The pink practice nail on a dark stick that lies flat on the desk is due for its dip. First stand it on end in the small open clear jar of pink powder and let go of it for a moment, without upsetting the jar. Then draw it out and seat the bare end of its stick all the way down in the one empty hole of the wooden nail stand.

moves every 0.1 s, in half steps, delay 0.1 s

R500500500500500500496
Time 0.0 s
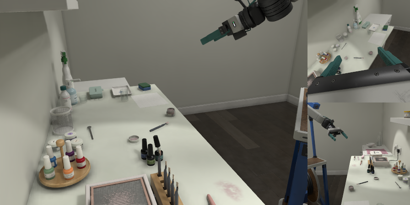C521 R547530478426550545553503585110

R499502501496504501500
R496508501489510503493
R490514501483516505500
R486518503477520508489
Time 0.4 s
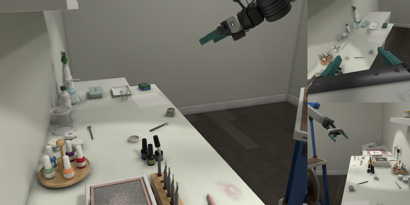C521 R546532478428552546559510580103

R486520503474524508500
R487520504473526507497
R486522503472526508500
R484520504473526509496
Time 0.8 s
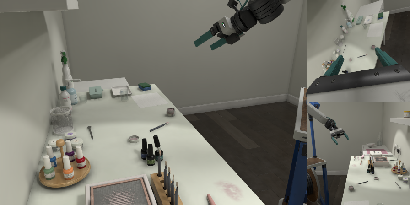C521 R543537479434557548571529563096

R484520504476526510500
R486520503476528510496
R487520504476528510500
R487520504476528510497
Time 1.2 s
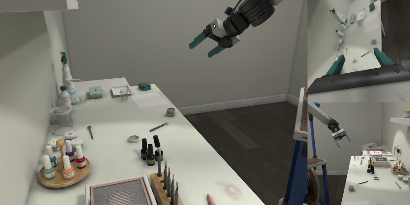C521 R540541480440562550580545540088

R486520503476528510500
R486520503477528511496
R486520503479528510500
R486520503479528510496
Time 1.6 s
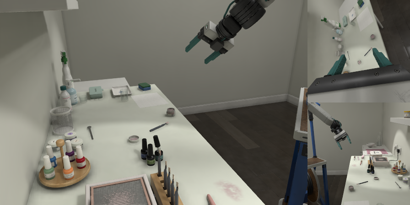C521 R537546481446567551582556513081

R486520503477528511500
R487520504480530511497
R486520503480530511500
R487520501480530511496
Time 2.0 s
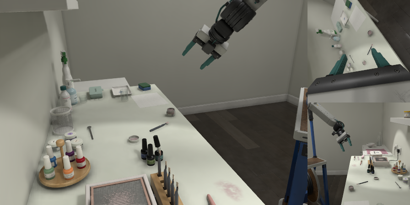C521 R533550481452571552577563485074

R487518501480530511500
R487520501480530511497
R486520503480530511500
R486520503480530511496
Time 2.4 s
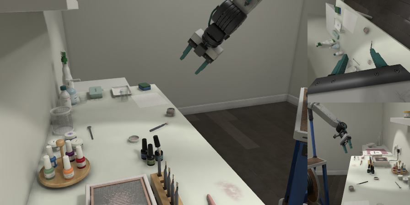C521 R531555482458575551565564459067

R486520503483530511500
R487520501483532511496
R489520503481532510500
R489518503483532511497
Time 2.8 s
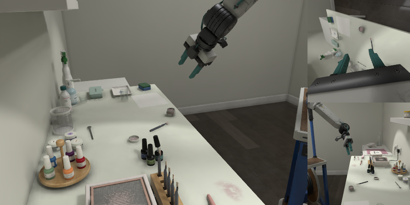C521 R528559482464579550546561436059

R486518503483532511500
R486520503483532511496
R489520503484532510500
R487520501484532510497
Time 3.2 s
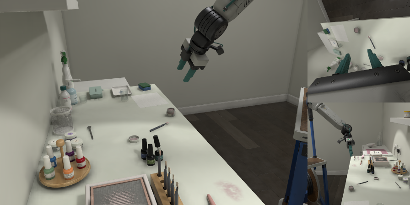C521 R525564483470582548524555420052

R487520501486532511500
R487520501486532511496
R487520501484534510500
R487520501484534510496
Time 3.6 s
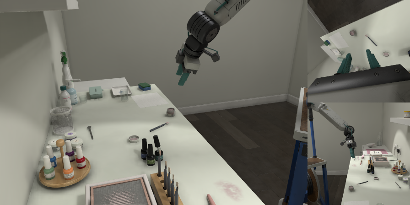C521 R522568483475586545498546411045

R487520501486532511500
R487520501486534511497
R487520501487534510500
R487520501487534510496
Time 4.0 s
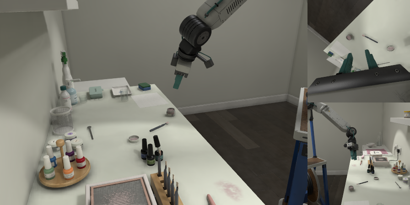C521 R519573483479588542471535411038

R487520501486534508500
R487520501486534508500
R489518500489534508500
R489520500489534508500
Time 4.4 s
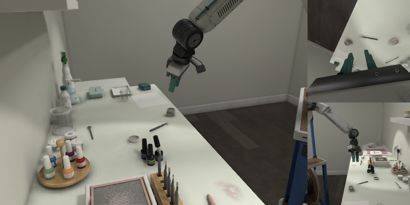C521 R516577483484591538446524419034

R487520501489534508500
R487520501489536508500
R487518501489536508500
R487520501487534507500
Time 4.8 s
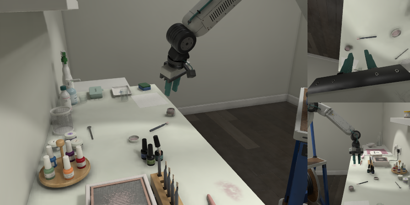C521 R513582483488594533425513435034

R489520500487534507500
R489520500490536507500
R487520501490536507500
R486520500490536507500
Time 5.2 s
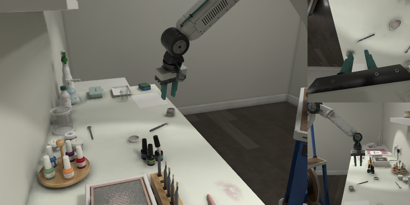C521 R510586483491596528410504457034

R487520501489536505500
R487520501489536505500
R487520501490536504500
R487520498491536506500
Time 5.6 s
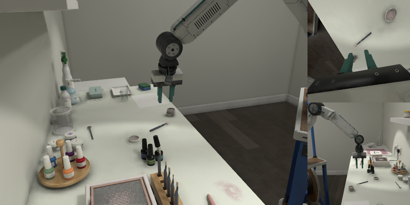C521 R508591484495597522401498484034

R487520501491536506500
R487520501490536504500
R487518501490536504500
R487520498490536504500
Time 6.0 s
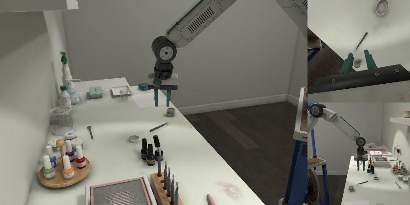C521 R505595484497599516401495512034

R490514498493526501500
R497506500497510500500
hold
hold
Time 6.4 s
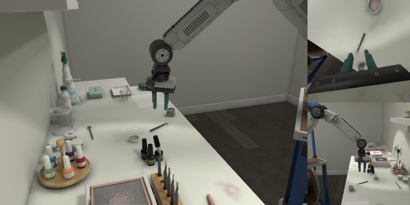C521 R504597484498599513403495524034

R499502501500502500500
R494508500496516501500
R489516500491530503500
R487518501491536503500
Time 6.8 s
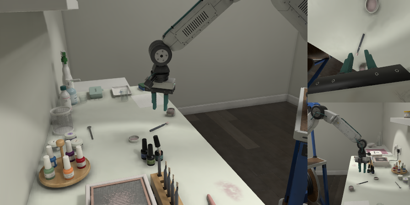C521 R502599484498599510407495535034

R487520501493538501500
R486520500492538500500
R486520500490536501500
R489518500491532503500
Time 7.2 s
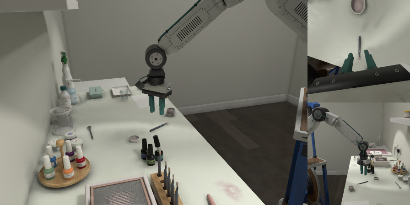C521 R499603484500600504421498561034

R489514500493528501500
R492510500494520500500
R497508500497512500500
R499502499500506500500
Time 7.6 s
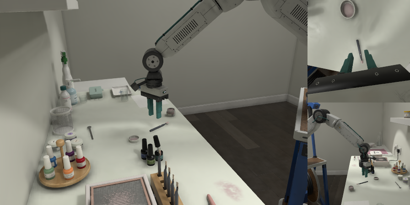C521 R498606484500600500431500573034

hold
hold
hold
R500512500
R500526500
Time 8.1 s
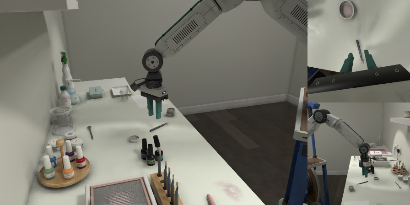C521 R497606484500600500432500573034

R500540500
R500546500
R500546500500502500500
R500540500
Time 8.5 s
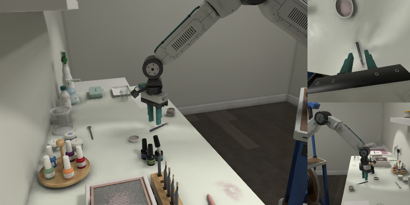C521 R497615484500600500432500573034

R500528500
R500516500
hold
hold
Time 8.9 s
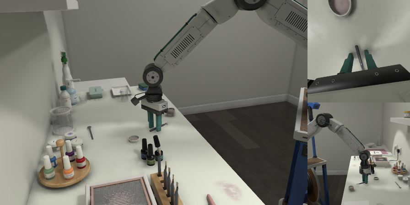C521 R497621484500600500433500574034

R501500501499500501466
hold
hold
hold
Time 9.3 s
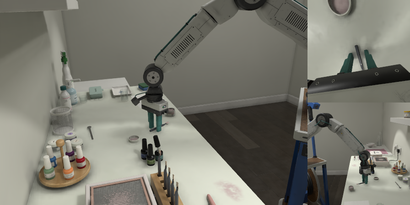C521 R497621484500600500433500574034

hold
hold
hold
hold
R501474501499500499500
